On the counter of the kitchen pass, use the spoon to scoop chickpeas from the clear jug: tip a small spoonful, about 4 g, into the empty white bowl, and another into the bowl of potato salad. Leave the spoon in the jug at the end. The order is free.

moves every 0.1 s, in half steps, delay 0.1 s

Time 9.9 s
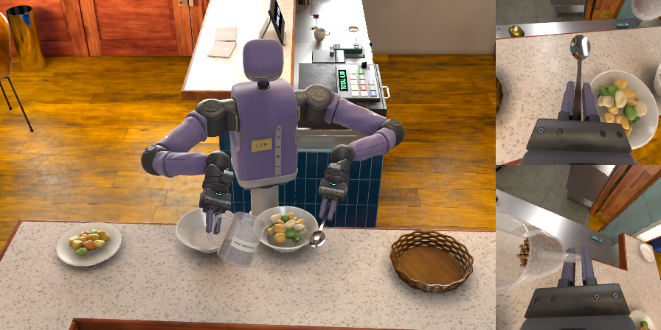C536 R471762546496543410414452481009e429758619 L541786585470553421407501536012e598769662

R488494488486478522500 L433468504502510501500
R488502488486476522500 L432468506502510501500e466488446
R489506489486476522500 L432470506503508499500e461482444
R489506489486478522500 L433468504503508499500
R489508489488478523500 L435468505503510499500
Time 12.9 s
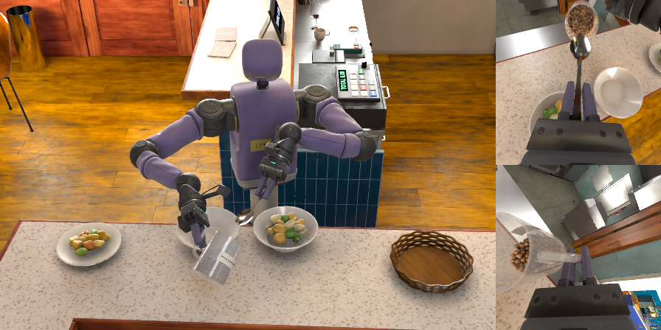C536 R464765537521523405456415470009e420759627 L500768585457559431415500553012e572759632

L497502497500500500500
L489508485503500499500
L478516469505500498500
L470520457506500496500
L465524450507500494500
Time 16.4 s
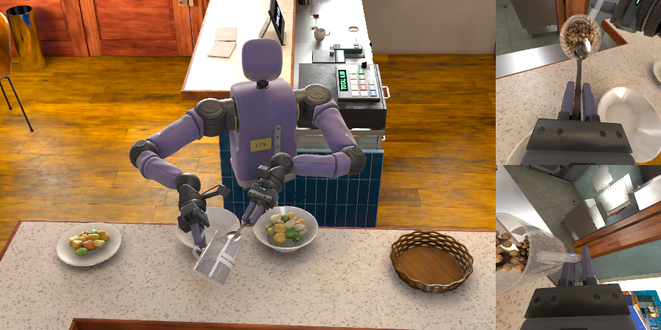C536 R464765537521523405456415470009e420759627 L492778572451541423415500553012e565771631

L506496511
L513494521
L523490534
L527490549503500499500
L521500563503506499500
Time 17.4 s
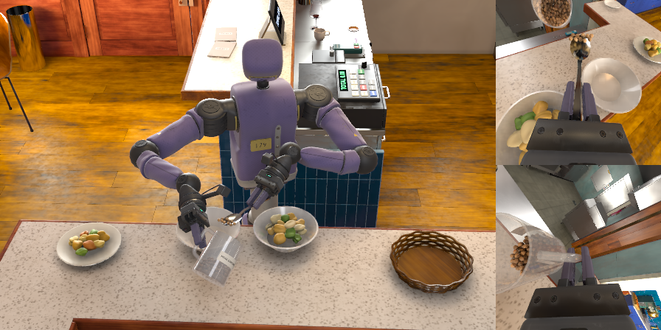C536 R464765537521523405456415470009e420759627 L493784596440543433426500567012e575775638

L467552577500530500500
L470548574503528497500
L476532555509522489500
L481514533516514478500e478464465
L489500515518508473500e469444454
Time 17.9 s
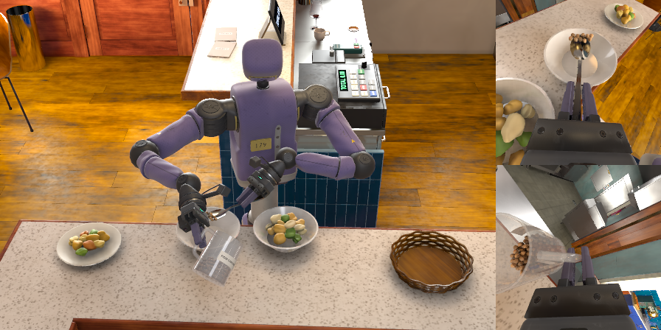C536 R464765538521523405456415470009e420759627 L485796613428550452444500583012e574782641

L496490505519502471500e469440456
L499484502519500471500
L499484502517500470500
L499486502516500472500
L498486504517500475500
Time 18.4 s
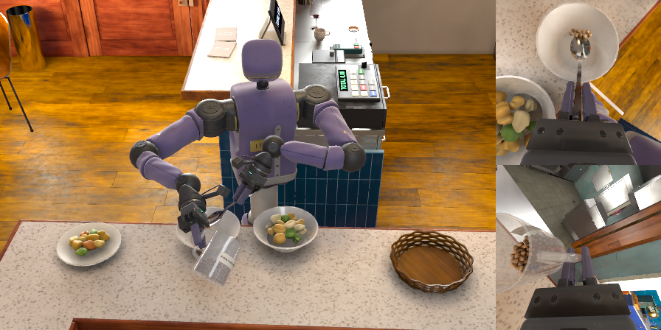C536 R464765537521523405456415470009e420759627 L483793613446576465446500584012e565767630

L500486504514500478500
L501488503510500482500
L501492503507500488500
L500496504505500493500
hold
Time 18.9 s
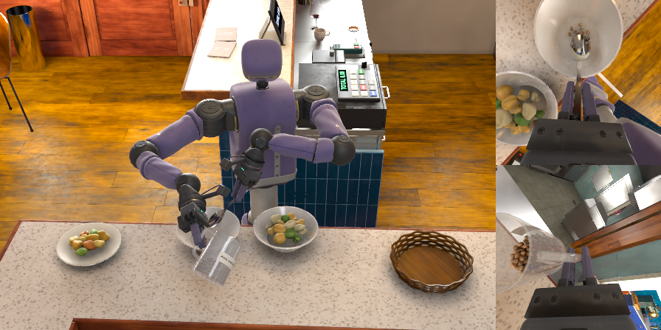C536 R464765537521523405456415470009e420759627 L482791613460588474446500584012e557758626

L503498503
L503496503498500504500
L503494503495500507500
L505490504490500513500
L505484504488500519500
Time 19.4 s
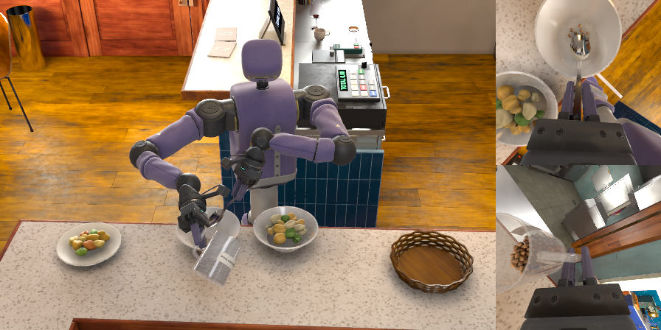C536 R464765537521523405456415470009e420759627 L483790613457586472446500584012e557758626

L508478501485498524500
L514474493482494527500
L523464471484486523500
L533456449486476518500
L539452434489470511500
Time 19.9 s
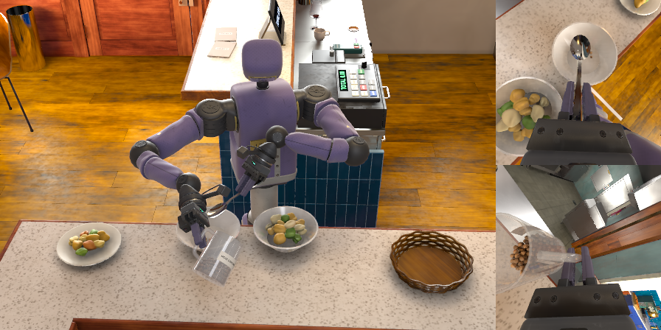C536 R465765537521523405456415470009e420759627 L487782608443570456439500579012e567762630

L542452427492466508500
L544452423493464506500
L539456423493466506500e503476499
Re505492493 L520474428497476503500
L499494432500484500500
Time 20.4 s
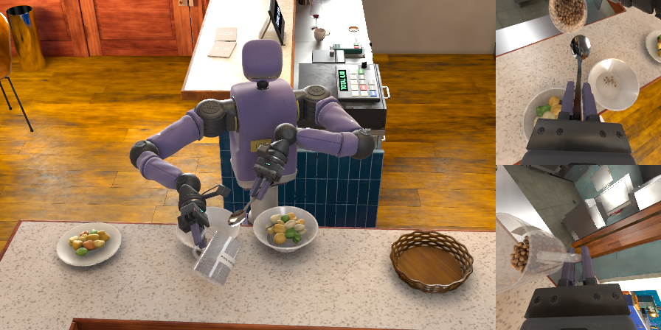C536 R464765537521523405456415470009e420759627 L497771589454563438419500559012e571757631

L480512439501492498500
L471522446503498497500
L470524453
L472522460503500499500
L478516471501500498500
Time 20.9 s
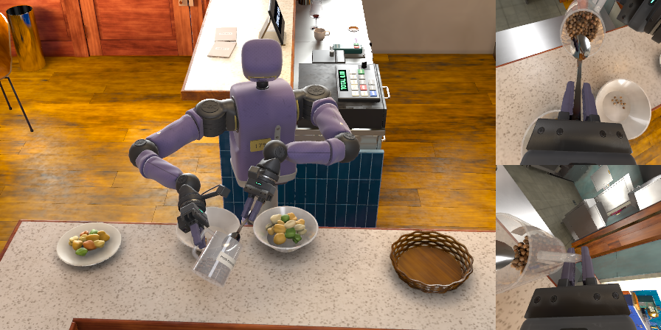C536 R464765537521523405456415470009e420758627 L491775570460566436415500553012e560756627

L484512480
L488512486500500500500
L488512486
L489510485
L490508487497500501500
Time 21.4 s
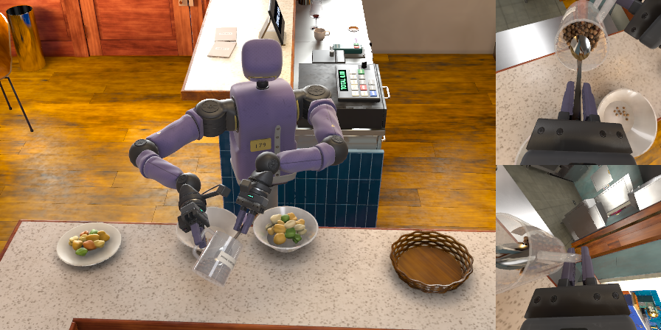C536 R464765537521523405456415470009e420758627 L486779563460567437415500553012e551757625

L494506493491500505500
L498502499485500509500
L502500505481500514500
L507498509477500514500
L507498514479500513500
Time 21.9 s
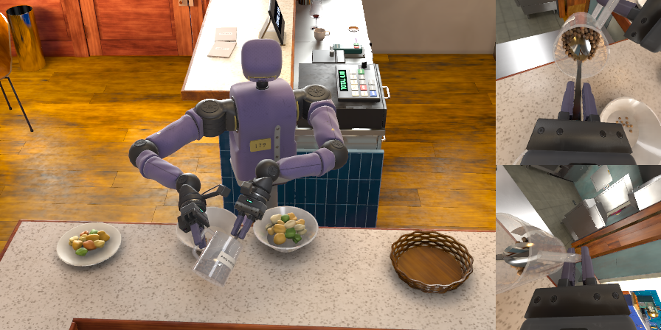C536 R464765537521523405456415470009e420758627 L485780561457557430415500553012e552761625

L508498517482500512500
L514496523488500508500
L519492532494500504500
L521490537497500503500
L523490538
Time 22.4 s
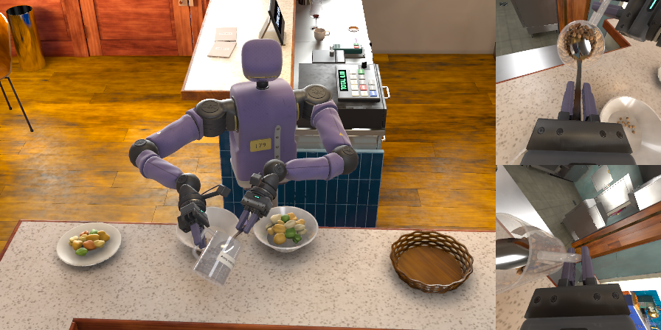C536 R464765537521523405456415470009e420758627 L488779566452542423415500553012e560768628

L522492531497500501500
L516494524
L509496515
hold
hold
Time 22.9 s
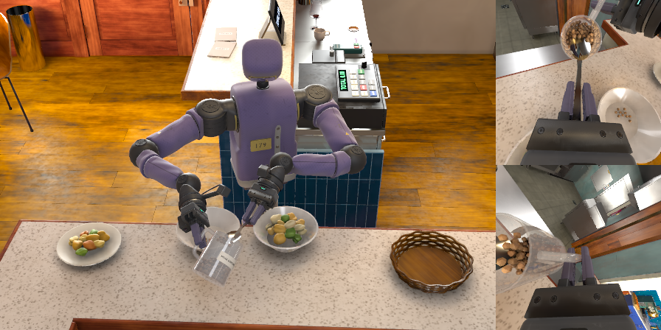C536 R464765537521523405456415470009e420758627 L492778572452541422415500553012e565769631

hold
hold
hold
hold
hold
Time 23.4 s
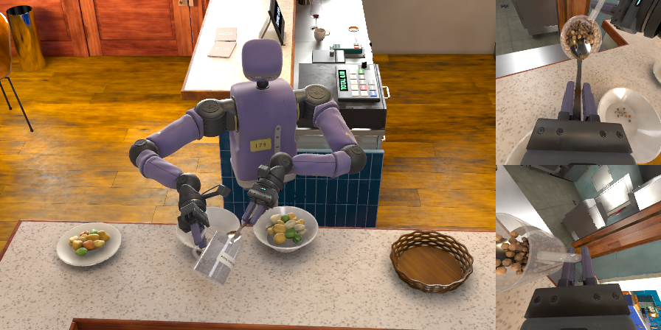C536 R464765537521523405456415470009e420758627 L492777572452541422415500553012e565769631

hold
hold
hold
L506496511
L513494521
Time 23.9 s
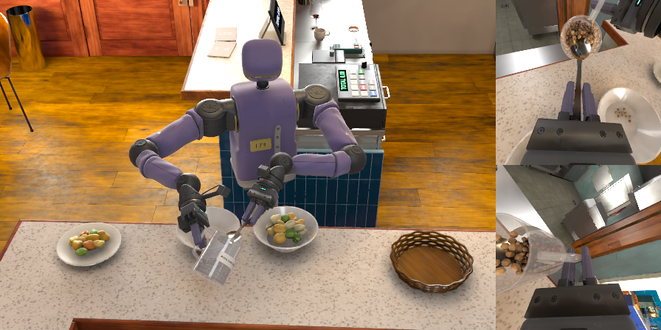C536 R464765537521523405456415470009e420758627 L492778572452541422415500553012e565769631

L524492536501500498500
L533488549503502499500
L544494556503506499500e548494525
L553504560501510498500e562494537
L563516557500516500500e574498556
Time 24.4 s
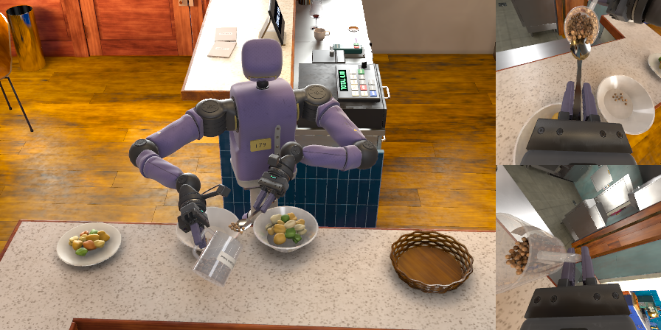C536 R464765537521523405456415470009e420758627 L499776582451542424416500554012e574769635

L568526555502520501500
L572530555503522499500
L572530555501524498500
L572532555501524498500
L570532554503524499500
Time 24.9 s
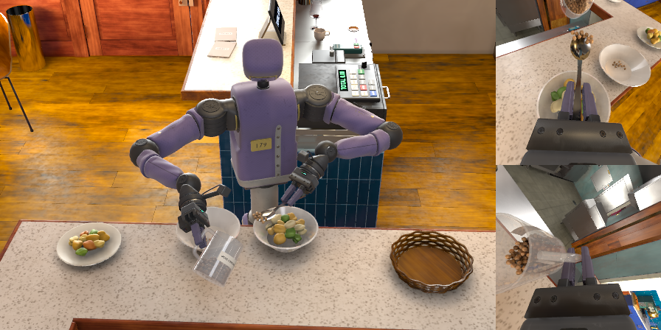C536 R465765537521523405456415470009e420758627 L517783597438543435428500569012e595767656

L568528551500522500500
L564526545500518500500
L556518537504514495500
L543504531510512487500
L524492521514510478500
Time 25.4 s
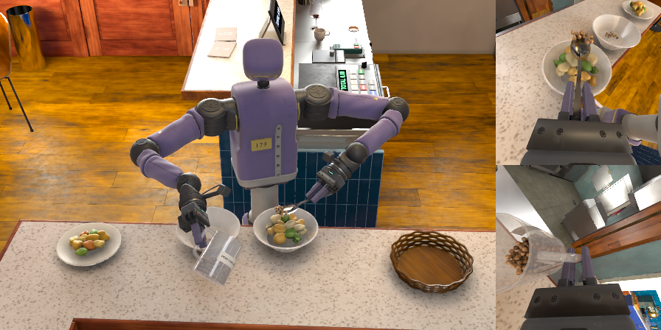C536 R465765537521523405456415470009e420758627 L535790610428546449442500582012e603759678

L507482509518506473500
L497476501520502469500
L496476498518500468500e493472445
L496476498517500470500
L497474501519500471500
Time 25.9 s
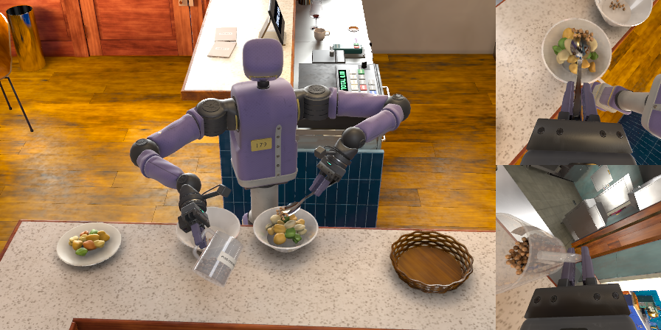C536 R465765537521523405456415470009e420758627 L537785612443574464446500584012e603754672

L498476504515498474500
L498480504513500479500
L498486504509500484500
L499490502505500489500
hold
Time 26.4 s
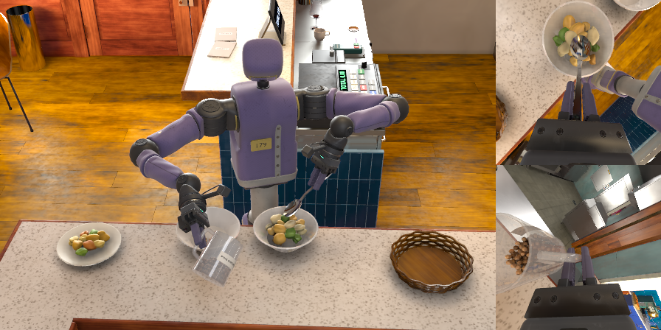C536 R464765537521523405456415470009e420758627 L537780612460588474446501584012e599747661

hold
L502498505499500502500
L502500505498500506500
L504500502493500512500
L506498501488500517500
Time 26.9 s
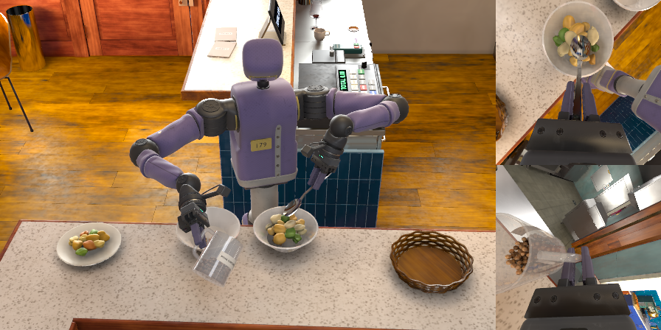C536 R464765537521523405456415470009e420758627 L537780612460588474446500584012e598747660

L503498497486498522500
L498496488484496528500
L476490475483490525500
L447482460483482519500
L425474453488476512500
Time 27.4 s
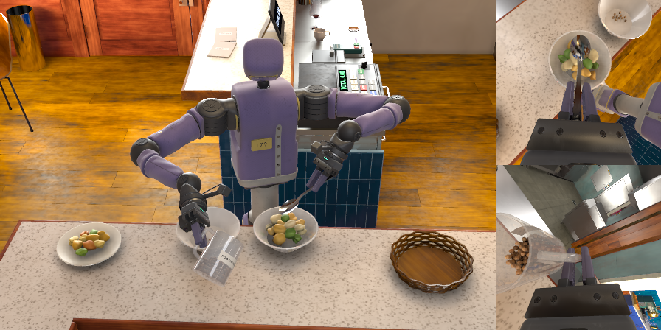C536 R465765538521523405456415470009e420758627 L535779608444573461443500582012e601751666

L413470454492474508500
L410470455493472506500e437474408
L413470454493472506500e428476413
L418472452493474506500e418478422
L423476450495474507500
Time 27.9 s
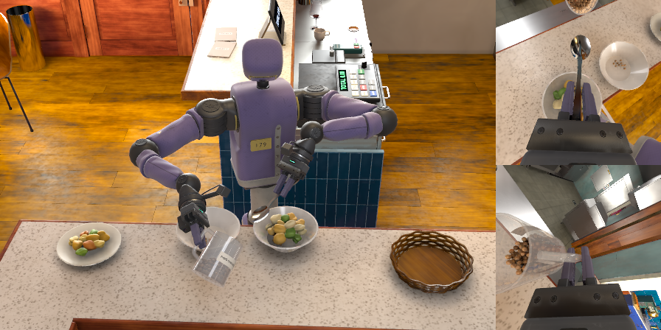C536 R464765537521523405456415470009e420758627 L510772592452565441423501564012e587746644

L434488446495480507500
L447504447494488504500
L457520447495494502500
L464528448495498502500
L467528451
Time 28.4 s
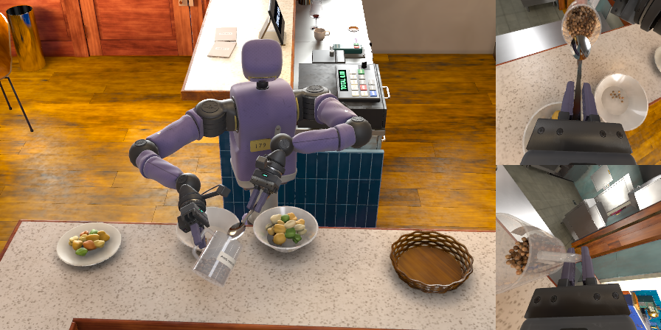C536 R464765537521523405456415470009e420758627 L495772577458561433416500554012e568746630

L470524457497498501500
L478520465497498503500
L483514473
L485510478497500501500
L485508478496500500500
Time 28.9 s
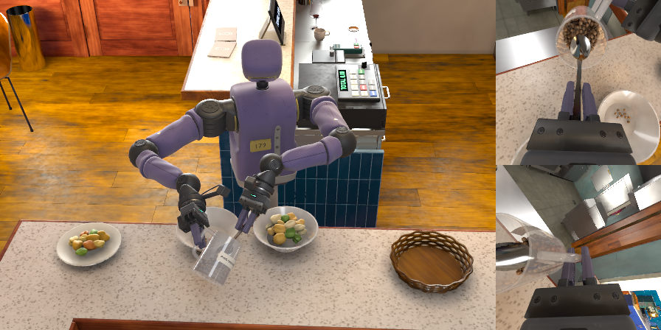C536 R464765537521523405456415470009e420758627 L487779564457559432415499553012e557752626

L486508481
L489508485497500501517
L494504493
L500500500
hold
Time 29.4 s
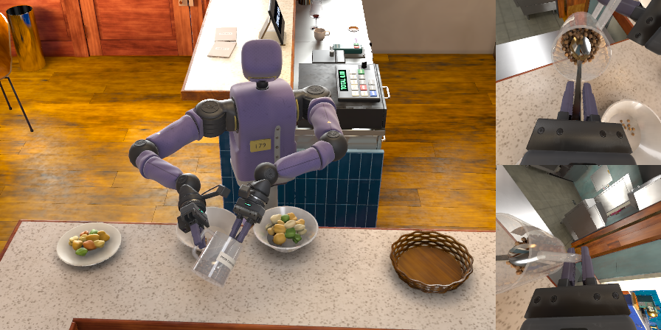C536 R464765537521523405456415470009e420758627 L484781559456557431415500553013e551754625

hold
hold
hold
hold
hold
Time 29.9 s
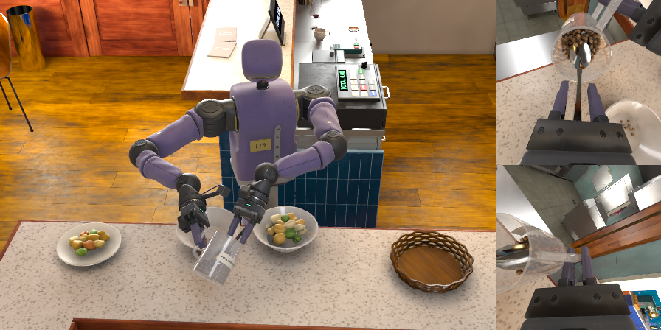C536 R464765537521523405456415470009e420758627 L484781559456557430415500553029e551754625

hold
L506494511
L511486520
L521478533
L531472544500498500508e536480507
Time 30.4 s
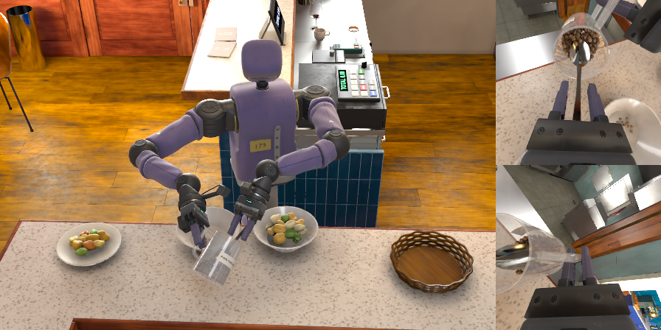C536 R464765537521523405456415470009e420758627 L485779561456557430415500553029e553753625

L544472549502496501500e547474513
L558478553504494500518e552484516
R504496506501502498500 L570486556506490496500e560488523
R505492509502504494500 L578488557506488496511
R506494511505510489500 L582492559506488496500
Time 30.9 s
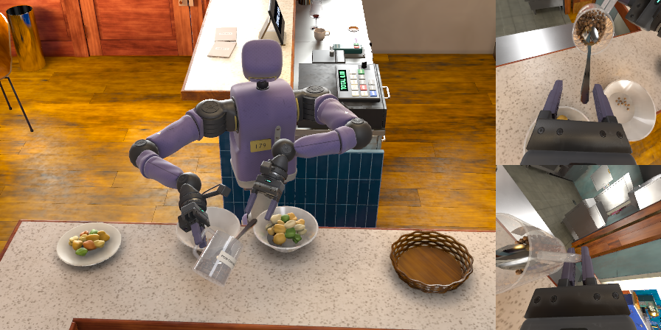C536 R465765538521523405455416470009e420758627 L500774575462560429412500548054e568747630

R509490515507516483500 L580490558506488496507
R512490518511518479500 L569494551505488498500
R514490519512520477500 L558494542505490498503
R514490519513522475500 L541496531
R514488519513522475500 L524498519503496499500
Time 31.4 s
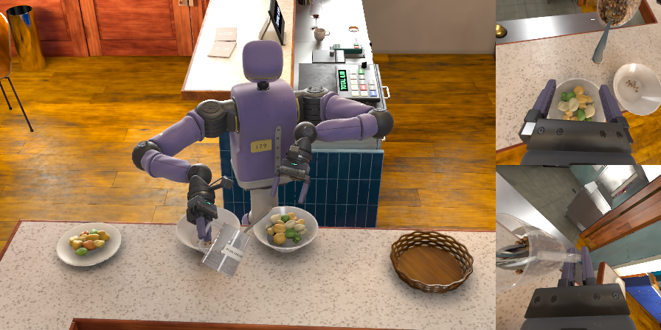C536 R467763541510530405436429471009e422759625 L518772588470563429408500539068e584746641

R514490519513522475500 L511498509
R514492519513524475500
R516498520513522475500
R515506522512522477500
R515520522512522477500
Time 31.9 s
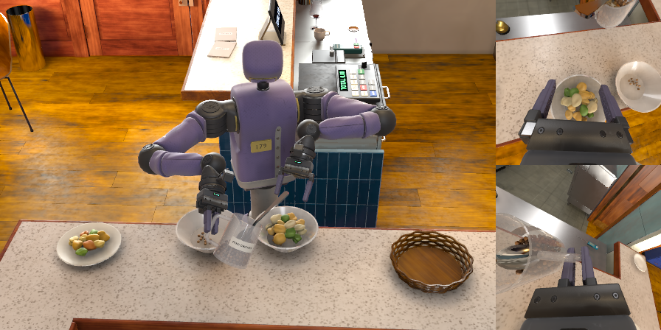C536 R470762545498541409416449479009e427758620 L520772589471564429407500537068e586746643

R515534522513522475500
R515548522513522475500
R515560522513522475500
R516566520513522475500
R517568520515522476500e521520492
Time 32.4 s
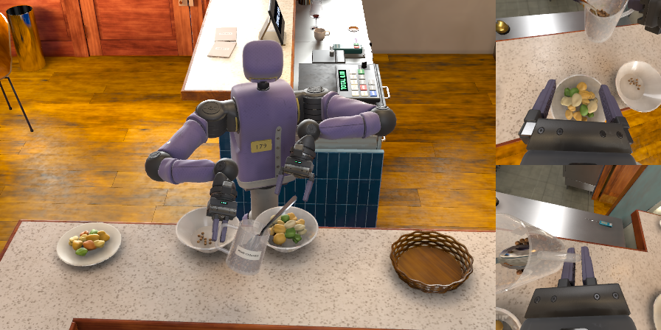C536 R474773550490552415405469492009e431762617 L520772589471564429407500537068e586746643

R517568522515522476500
R516568524513522475500
R515564522512522477500
R514558519511520479500
R511546515508514482500
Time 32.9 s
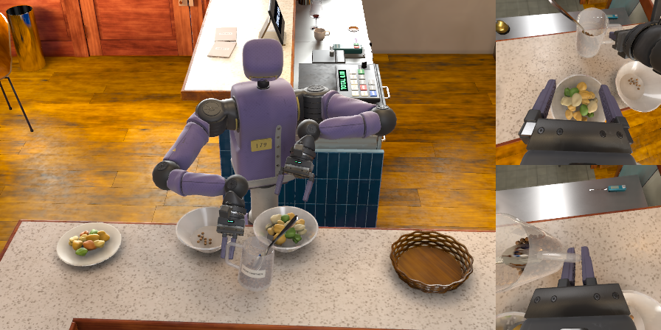C536 R478793555486566426401491511009e435769616 L520772589471564429407500537068e586745643

R508534512505508487500
R505526509503504493500
R504520506
R502518505
R500516504500500500522
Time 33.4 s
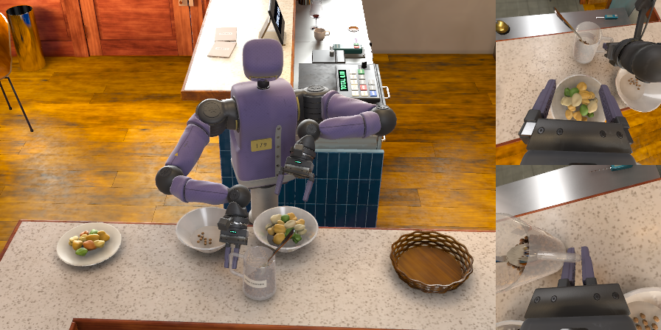C536 R479804557487571431402500519009e437774617 L520772589471564429407500537068e586745643

hold
hold
hold
hold
hold
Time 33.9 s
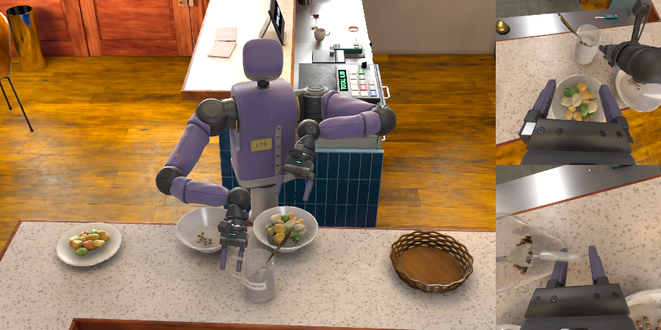C536 R479806557487571431402500519031e437775618 L520772589471564429407500537068e586745643

hold
hold
hold
hold
hold
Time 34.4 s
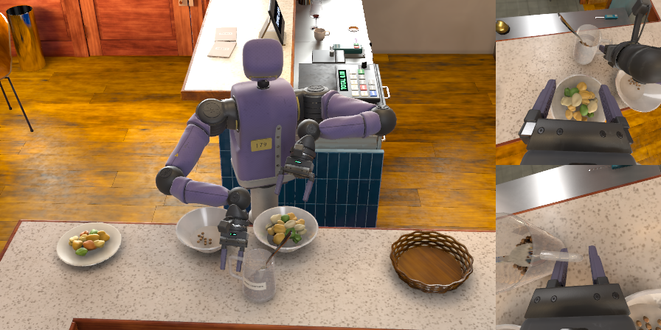C536 R479806557487571431402500519031e437775618 L520772589471564429407500537068e586745643

R502492510
R505482519
R506468531
R507458540500502500507
R509450545
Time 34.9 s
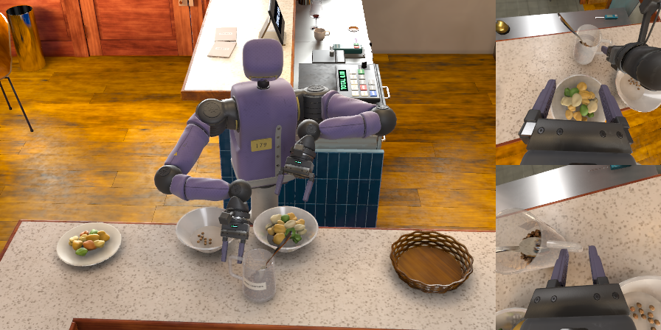C536 R480801562487571431402500519031e436774618 L520772589471564429407500537068e586745643

R509444545500500500519e498470490
R510440543e499456487
R509438541500500500504e504454486
R506452531e502462490
R502470520e505474493
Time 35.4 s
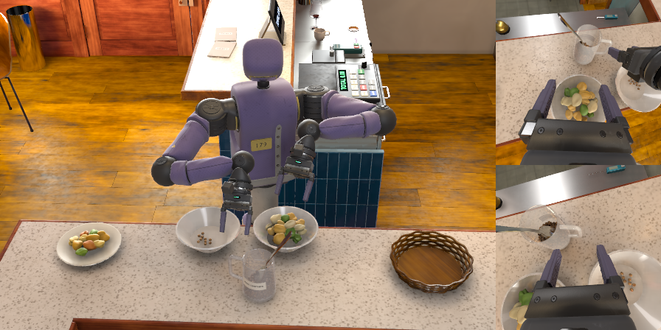C536 R483785573487571430402500519055e435765616 L520772589471564429407500537068e586745643

R500486511
hold
R501498503
hold
hold
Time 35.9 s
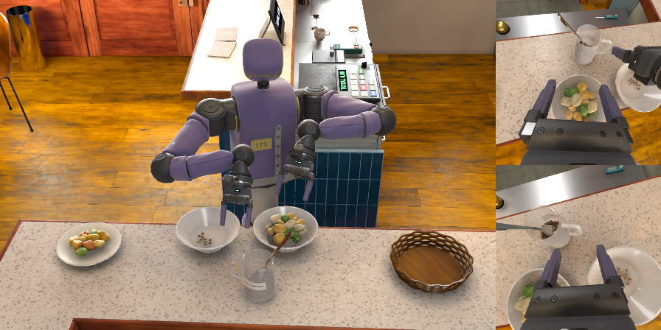C536 R483783574487571431402500519055e435762615 L520772589471564429407500537068e586745643

hold
hold
hold
hold
hold
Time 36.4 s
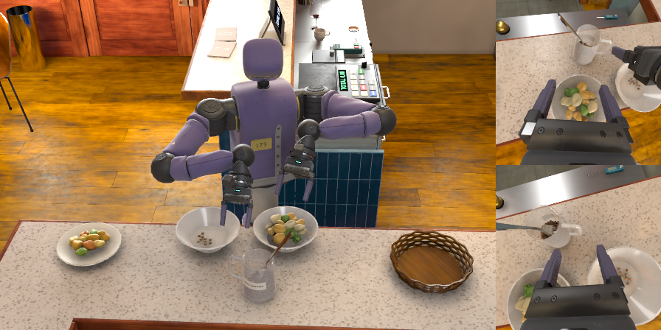C536 R483783574487571431402500519055e435762615 L520772589471564429407500537068e586745643

hold
hold
hold
hold
hold
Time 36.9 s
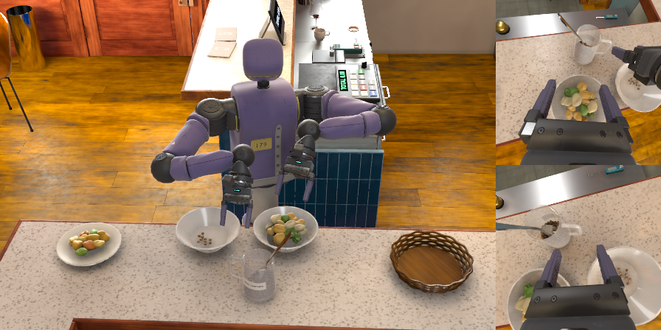C536 R483783574487571431402500519055e435762615 L520772589471564429407500537068e586745643

done
